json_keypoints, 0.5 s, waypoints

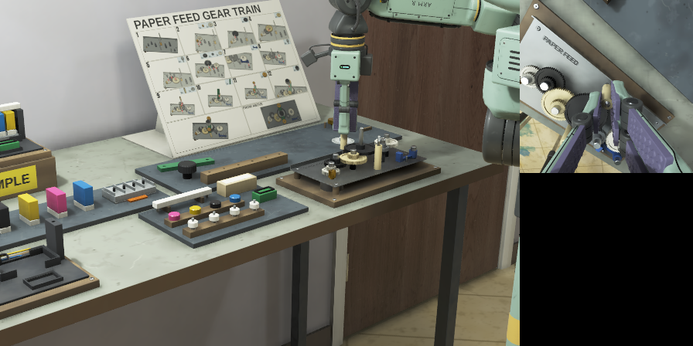R 608 7 97, -1 0 -100, 64 -77 0, 10. Base. Camera -505 1156 570, 72 -61 -34, -64 -77 1
{"arm": {"points": [608.5, 7.3, 216.7, 598.4, 18.4, 96.7, 617.3, -4.4, 96.6]}, "base": [0.0, 0.0, 0.000]}

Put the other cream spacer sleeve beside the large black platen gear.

{"arm": {"points": [608.4, 7.4, 199.2, 601.6, 14.9, 79.2, 614.4, -0.5, 79.2]}}
